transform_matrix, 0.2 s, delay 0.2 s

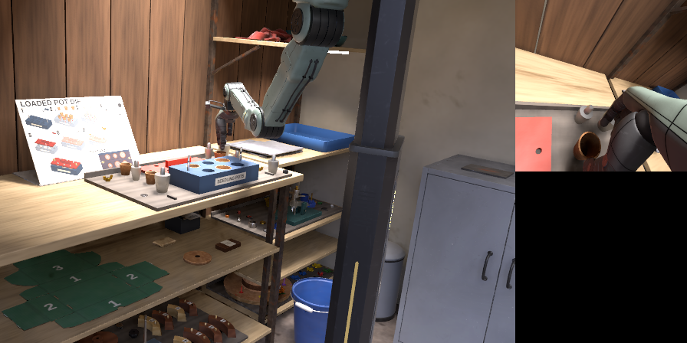R 555 -551 96, 0 0 -100, 51 -86 0, 41, tips 20 15 148, 20 97 150, 8 52 89, -13 49 79. Base. Camera -223 1355 528, 29 -92 -25, -94 -32 8
matrix: 0.859 0.513 0.002 0.555 0.513 -0.859 0.000 -0.551 0.002 0.001 -1.000 0.096; gripper: 0.041; thumb: 0.020 0.015 0.148; index: 0.020 0.097 0.150; middle: 0.008 0.052 0.089; ring: -0.013 0.049 0.079
base: 0.000 0.000 0.000

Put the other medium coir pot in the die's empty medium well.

matrix: 0.859 0.513 0.003 0.555 0.513 -0.859 -0.002 -0.552 0.002 0.003 -1.000 0.064; gripper: 0.039; thumb: 0.020 0.017 0.148; middle: 0.008 0.052 0.090; ring: -0.013 0.049 0.080
base: 0.000 0.000 -0.001
